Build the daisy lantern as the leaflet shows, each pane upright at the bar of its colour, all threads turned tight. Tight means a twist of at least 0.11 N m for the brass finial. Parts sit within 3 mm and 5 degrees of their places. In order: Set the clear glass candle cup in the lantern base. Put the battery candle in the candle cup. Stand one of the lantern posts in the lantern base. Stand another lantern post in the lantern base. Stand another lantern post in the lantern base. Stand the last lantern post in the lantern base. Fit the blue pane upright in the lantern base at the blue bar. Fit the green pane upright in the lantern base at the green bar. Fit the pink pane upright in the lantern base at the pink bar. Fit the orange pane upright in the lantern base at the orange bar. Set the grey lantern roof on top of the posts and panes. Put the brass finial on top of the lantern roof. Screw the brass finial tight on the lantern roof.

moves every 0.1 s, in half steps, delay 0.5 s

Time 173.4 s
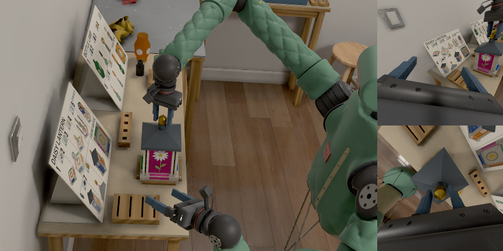C539 R506786601500600500403500523040e571716709 L507773503423511563561543567110e610872439

R501498502500390500500e483530499
R500498500500392500500
R503498500500390500500e485530497
R503498500500392500500
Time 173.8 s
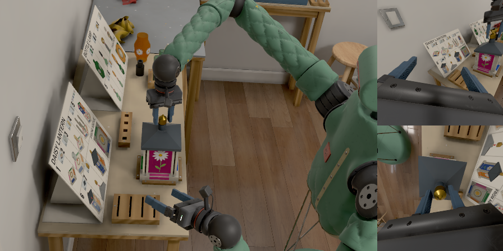C539 R507786601500600500411500454040e570721710 L507773503423511563561543567110e609872438

R503498500500390500500e486526496
R502498499500394500500
R502496499500428500500
R503496500500472500500
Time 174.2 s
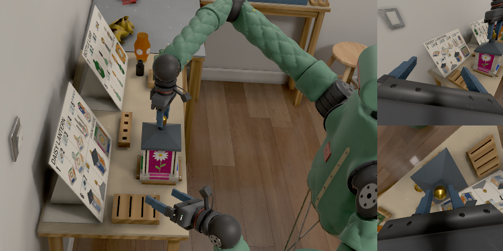C539 R506786601500600500483500401040e568728712 L507773503423511563561543567110e610872439

R503498500500494500500
R503498500500500500460
hold
hold
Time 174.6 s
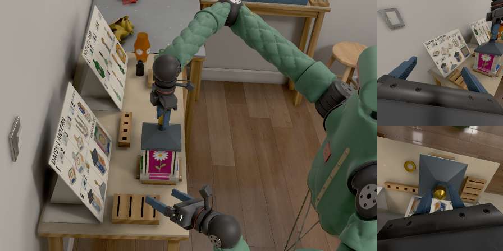C539 R506786601500600500549500413040e566732713 L507773503423511563561543567110e609872438

hold
R503498500500502500500
R503498500500534500500e495492491
R503498500500578500500
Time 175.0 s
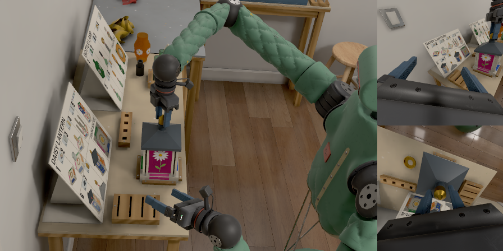C539 R507786601500600500554500416034e566733713 L507773503423511563561543567110e609872438

R503498500500600500500e499482490
R502498499500606500500
R502498499500606500500e499482490
R501498502500606500500
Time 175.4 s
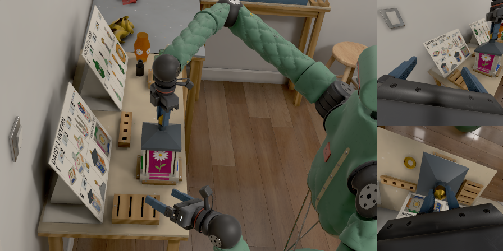C539 R507786601500600500551500414027e566733713 L507773503423511563561543567110e609872438

R501498502500606500500e500478487
R503498500500604500500
R503498500500606500500e501474486
R501498502500606500500
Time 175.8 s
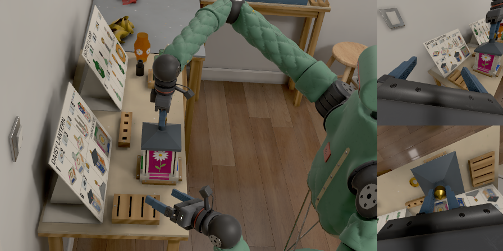C539 R507786601500600500480500402027e567729712 L507773503423511563561543567110e610872439

R501498502500606500500
R503498500500604500500e500476484
R503498500500606500500
R503498500500606500500e501474483
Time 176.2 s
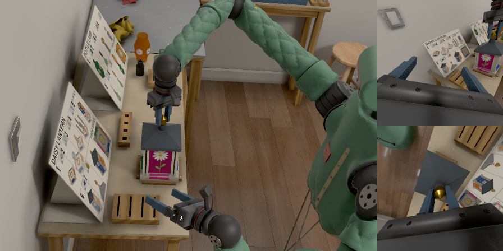C539 R507786601500600500411500455027e570721711 L507773503423511563561543567110e610872439

R503498500500606500500
R503498500500604500500e502472480
R501498502500604500500
R503498500500604500500e502470477
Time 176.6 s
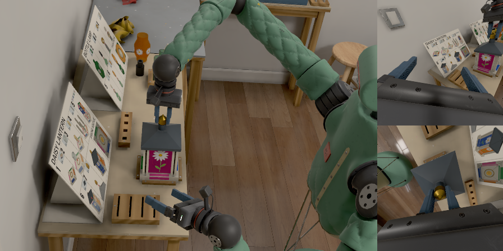C539 R506786601500600500402500521027e571717709 L507773503423511563561543567110e610872439

R503498500500608500500
R503498500500606500500e504466473
R503498500500606500500
R503498500500606500500e504462468
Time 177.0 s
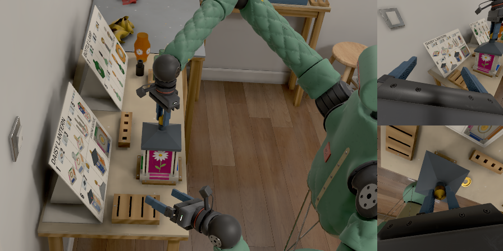C539 R506786601500600500447500585027e573710707 L507773503423511563561543567110e610872439

R501498502500604500500
R501498502500606500500
R503498500500606500500e506460461
R503498500500604500500
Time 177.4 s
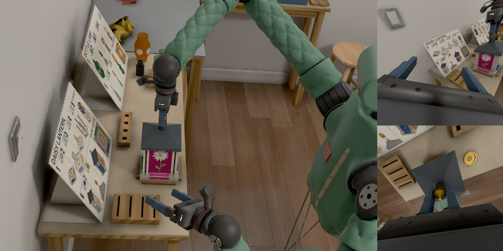C539 R507786601500600500534500594027e577700702 L507773503423511563561543567110e610872439

R503498500500604500500
R501498502500604500500e507456450
R501498502500568500500
R503498500500528500500
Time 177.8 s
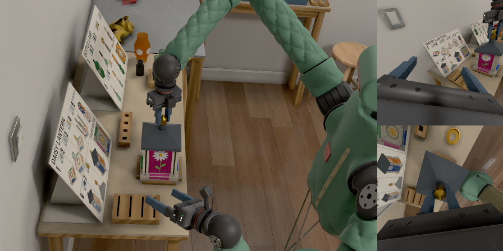C539 R506787601500600500586500551027e579693698 L507773503423511563561543567110e610872439

hold
R501498502
R501498502500500500513
hold
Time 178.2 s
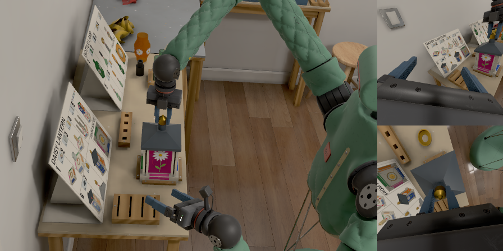C539 R507787601500600500597500475027e584681688 L507773503423511563560543567110e610872439

hold
hold
R503498500500498500500
R503498500500466500500e472546526
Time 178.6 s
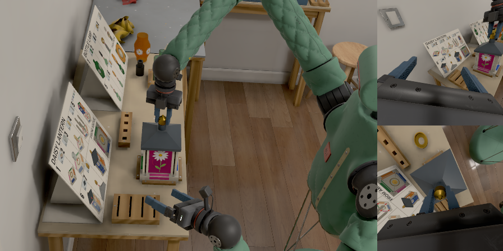C539 R506787601500600500596500473027e585681688 L507773503423511563561543567110e610872439

R503496500500426500500e460576549
R500500506500404500500
R501498504500396500500
R503498500500396500500
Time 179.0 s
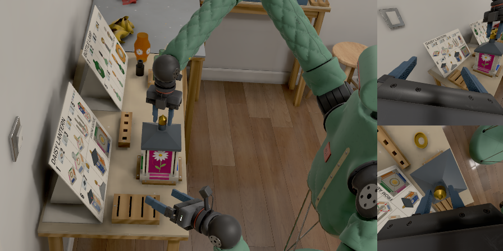C539 R506787601500600500596500473040e584681688 L507773503423511563561543567110e610872439

R504496499500394500500e473548520
R503498500500396500500
R503498500500396500500e478544514
R501500502499396498500
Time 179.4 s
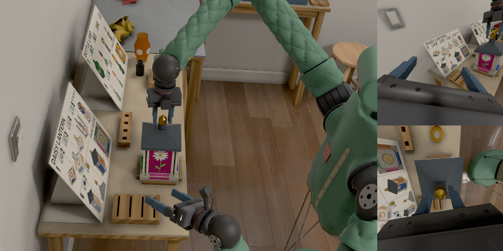C539 R506787601500600500593500537040e579694698 L507773503423511563561543567110e609872438

R501496502500394500500e478542511
R503498500498394501500
R503498500498396501500e481538508
R503498500500396500500
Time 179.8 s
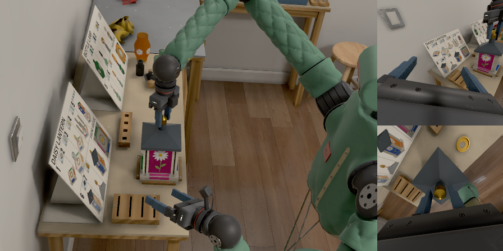C539 R507787601500600500539500592040e576703704 L507773503423511563561543567110e610872439

R502496499500396500500e480534501
R500498500500398500500
R503498500500394500500e481534503
R503498500500394500500
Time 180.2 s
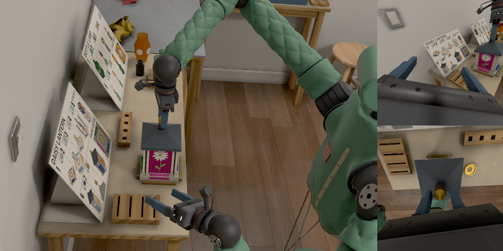C539 R507787601500600500470500596040e573710707 L507773503423511563561543567110e610872439

R503496500500394500500e483532501
R503498500500396500500
R503496500500396500500e484530500
R501498502500396500500
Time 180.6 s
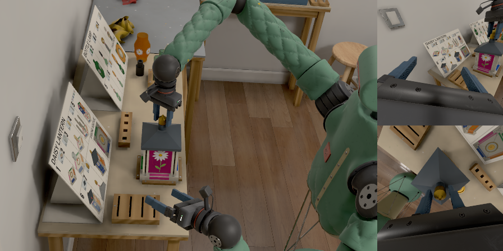C539 R506787601500600500407500537040e571718710 L507773503423511563561543567110e610872439

R501498502500396500500e485528497
R503498500500396500500
R502496499500394500500e486524496
R502498499500396500500
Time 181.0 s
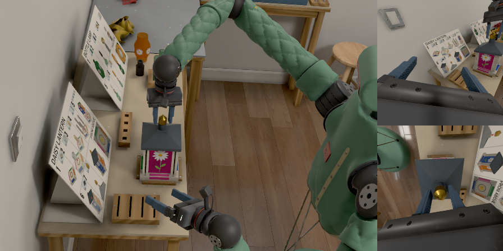C539 R507787601500600500408500460040e569724711 L507773503423511563561543567110e610872439

R502498499500394500500e486526496
R503498500500396500500
R503496500500396500500e486526496
R503498500500428500500
